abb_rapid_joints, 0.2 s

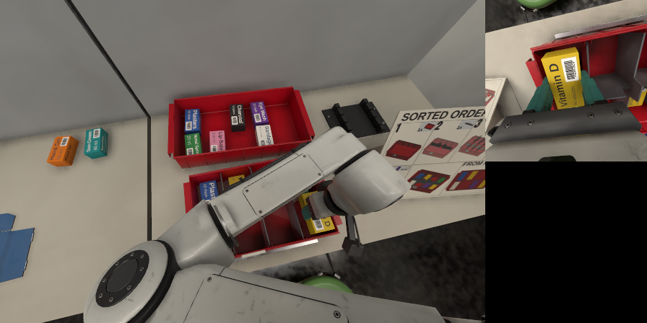R joints -65 66 120 142 -52 -92 -71, 504 -43 913, 0 0 -100, 21 98 0, 50. Torso joints 514. Base. Head -24 65. Camera 498 170 1413, 39 -17 -90, -41 -91 0
MoveAbsJ [-65.1,66.2,120.2,142.4,-52.3,-92.5,-70.7], vmax, fine, tool0;
g_MoveTo 50.3;
Set_torso [513.5];
Set_base [0.0,0.0,0.0];
Set_head [-24.1,64.7];

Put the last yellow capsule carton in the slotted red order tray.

MoveAbsJ [-66.1,65.0,124.9,139.2,-48.1,-89.0,-69.1], vmax, fine, tool0;
g_MoveTo 42.7;
